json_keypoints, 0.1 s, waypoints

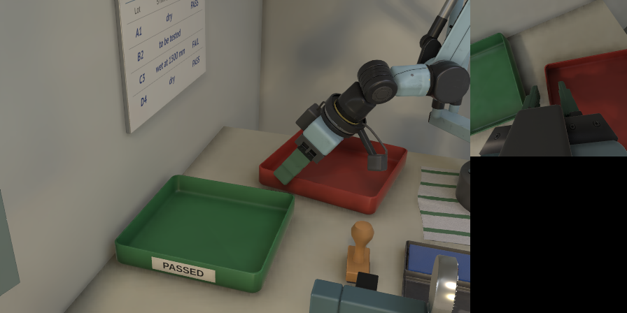R 308 -187 948, 32 -49 -81, -84 -54 0, 40. Camera 760 482 1374, -41 -79 -45, -89 46 1
{"arm": {"points": [270.0, -128.3, 1045.2, 333.0, -171.0, 947.7, 282.9, -203.4, 947.8]}}

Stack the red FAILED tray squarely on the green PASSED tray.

{"arm": {"points": [275.7, -136.3, 1035.2, 338.1, -177.9, 936.9, 288.1, -210.4, 937.0]}}
